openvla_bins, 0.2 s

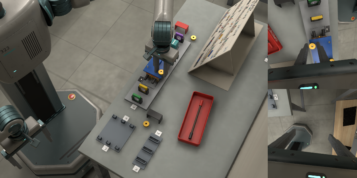R -357 225 1258, 5 51 86, -69 63 -34, 128. L 116 -74 1494, 5 51 86, -83 -46 32, 33. Base. Camera 2198, -5 -51 -86

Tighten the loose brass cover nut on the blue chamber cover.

128 128 128 128 128 128 255 128 128 128 132 172 202 33 128 128 128
